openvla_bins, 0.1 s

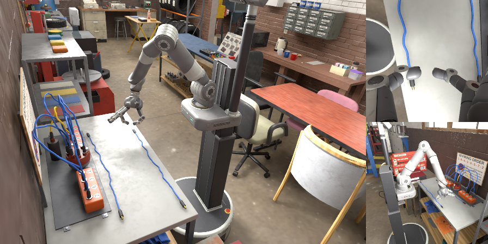R -321 15 1542, -16 98 12, -91 -10 -39, 21, tips 0 -24 158, 30 125 157, 0 21 160, -30 125 157. Base. Camera 904, 7 -86 -50

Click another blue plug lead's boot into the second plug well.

131 129 139 149 123 127 35 128 128 128 128 128 128 128 128 128 128 128 128 128 128 128
